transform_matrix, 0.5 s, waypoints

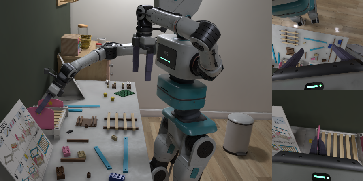R 755 -160 154, 57 -11 -82, -31 -95 -9, 5. L 341 152 417, 0 0 -100, 0 100 0, 128. Base. Camera 840 1293 772, -37 -87 -33, -93 37 6
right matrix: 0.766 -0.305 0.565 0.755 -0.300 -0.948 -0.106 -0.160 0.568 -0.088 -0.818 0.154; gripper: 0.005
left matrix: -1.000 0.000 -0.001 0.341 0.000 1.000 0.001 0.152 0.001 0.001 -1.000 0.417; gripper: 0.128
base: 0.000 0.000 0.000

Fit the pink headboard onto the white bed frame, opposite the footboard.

right matrix: 0.784 -0.307 0.540 0.759 -0.251 -0.952 -0.177 -0.150 0.568 0.003 -0.823 0.144; gripper: 0.000
left matrix: -1.000 0.000 -0.001 0.340 0.000 1.000 0.000 0.153 0.001 0.000 -1.000 0.417
